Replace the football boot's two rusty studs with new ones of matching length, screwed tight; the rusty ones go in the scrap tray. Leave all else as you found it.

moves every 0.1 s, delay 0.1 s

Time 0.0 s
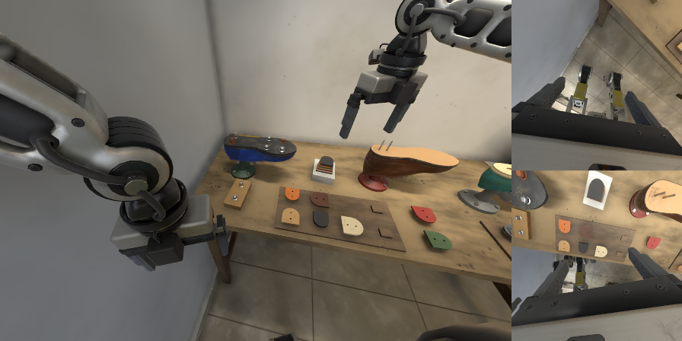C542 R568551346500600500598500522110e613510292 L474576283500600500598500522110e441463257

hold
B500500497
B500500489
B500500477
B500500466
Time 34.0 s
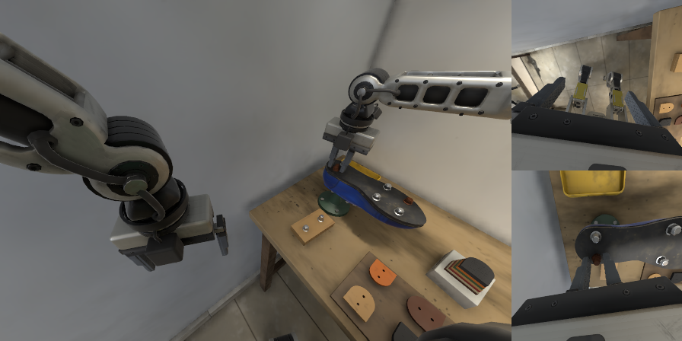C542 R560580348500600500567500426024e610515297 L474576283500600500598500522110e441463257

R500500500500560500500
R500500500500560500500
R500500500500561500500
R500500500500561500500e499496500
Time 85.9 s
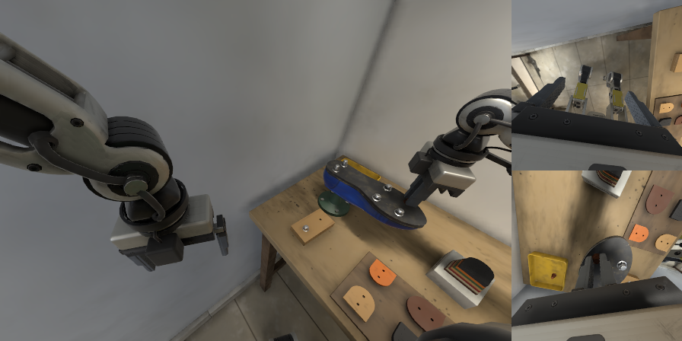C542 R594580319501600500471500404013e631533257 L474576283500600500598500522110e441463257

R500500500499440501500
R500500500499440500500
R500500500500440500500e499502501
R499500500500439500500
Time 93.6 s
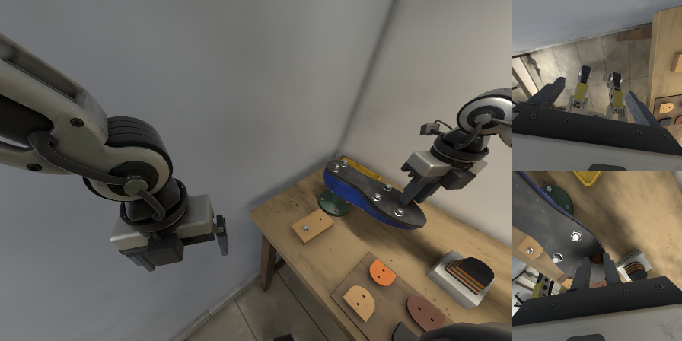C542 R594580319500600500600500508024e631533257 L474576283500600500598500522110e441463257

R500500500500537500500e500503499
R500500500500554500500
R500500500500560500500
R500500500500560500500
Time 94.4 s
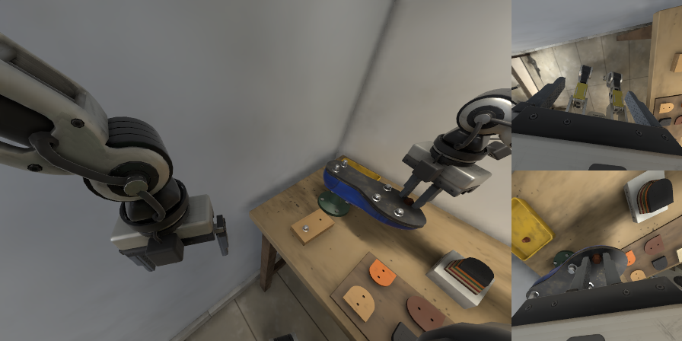C542 R594580319500600500518500402024e631534258 L474576283500600500598500522110e441463257

R499500500500560499500e500502500
R499500500501560500500
R500500500501560500500
R501500499500560500500
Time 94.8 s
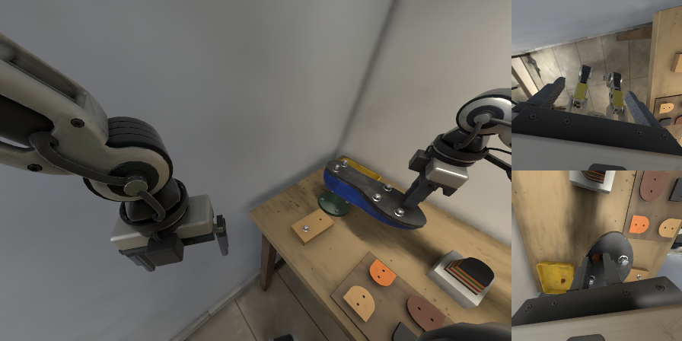C542 R594580319500600500435500424024e631534258 L474576283500600500598500522110e441463257

R500500500500561500500e500502499
R500500500500561500500
R500500501500560500500
R500500500500560500500
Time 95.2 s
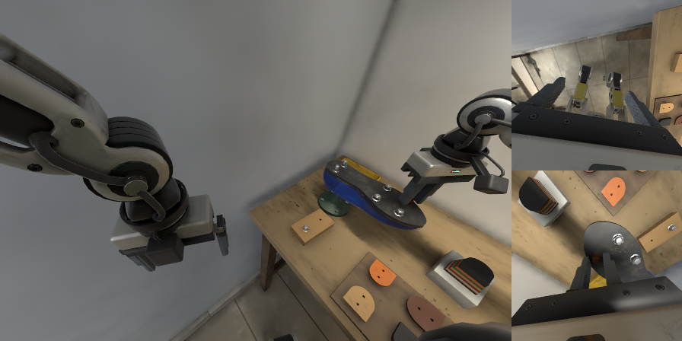C542 R594580319500600500400500504024e631534257 L474576283500600500598500522110e441463257

R500500500500560500500e500502499
R500500500500560500500
R500500500500561499500
R500500500500561499500
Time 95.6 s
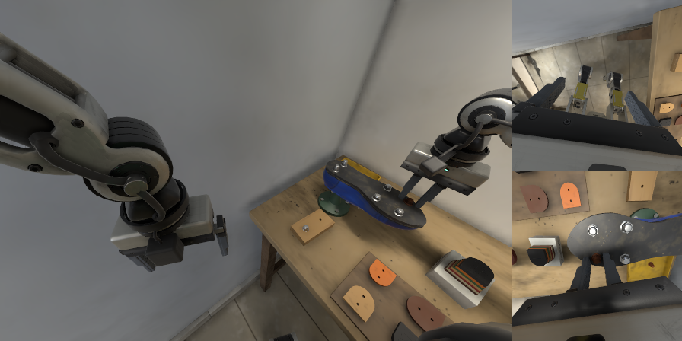C542 R594580319500600500440500580024e631534257 L474576283500600500598500522110e441463257

R500500500500560500500e499503501
R500500500500556500500
R500500500500550500500
R500500500500536500476
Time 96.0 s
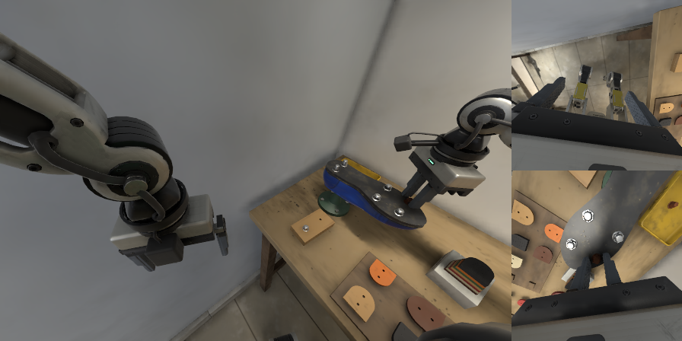C542 R594580319500600500521500598024e631534257 L474576283500600500598500522110e441463257

R500500500500517500500
hold
hold
R500500500500486500500
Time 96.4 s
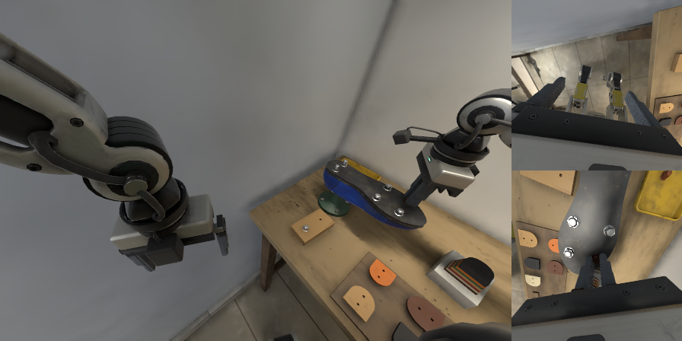C542 R594580319500600500543500590013e631534257 L474576283500600500598500522110e441463257

R500500500500463500500
R500500500500446500500e500502499
R500500500500440500500
R500500500500440500500
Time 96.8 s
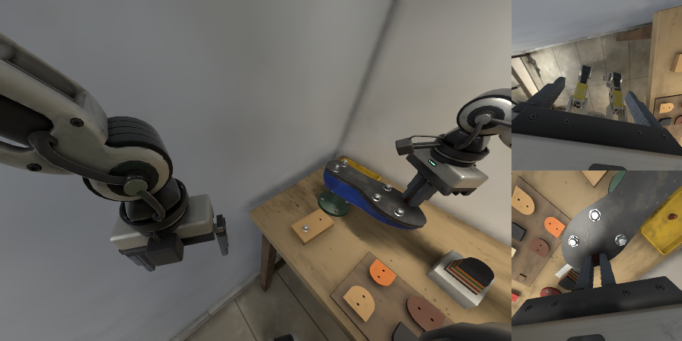C542 R594580319500600500487500599013e631534257 L474576283500600500598500522110e441463257

R500500500500440500500
R500500500500440500500e499502501
R500500500499439500500
R500500500499439500500
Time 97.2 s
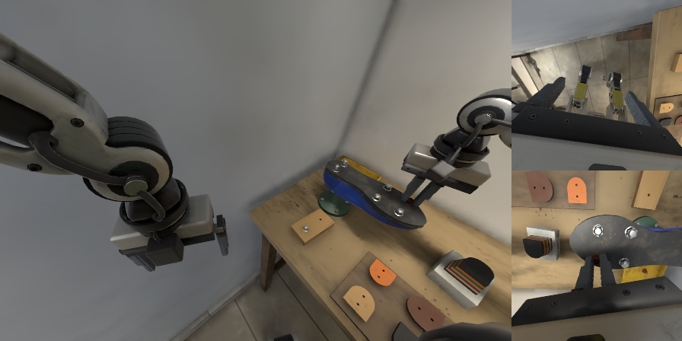C542 R594580319500600500415500552013e631534257 L474576283500600500598500522110e441463257

R500500500500440500500
R500500500500440501500e500501499
R500500500500439501500
R500500500500439500500
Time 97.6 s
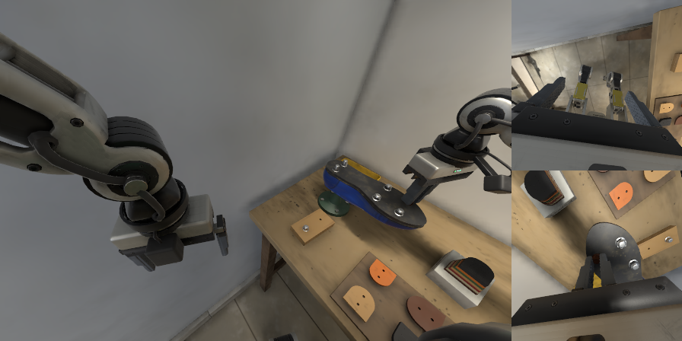C542 R594580319500600500406500466013e631533258 L474576283500600500598500522110e441463257

R499500500500440500500e499502501
R499500500499440500500
R500500500499440500500
R500500500500439500500
